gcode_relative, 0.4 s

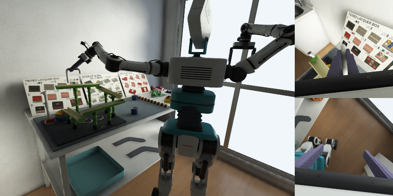R 300 -323 1224, 0 0 -100, 0 -100 0, 128. L -31 877 1157, -25 72 -64, 94 33 0, 15. Base. Camera -975 52 1285, 93 24 -28, 25 -97 3

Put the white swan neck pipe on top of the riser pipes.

T2 G91 G1 X-78.0 Y8.2 Z22.9 A0.1 B-0.3 C16.3 S0.0
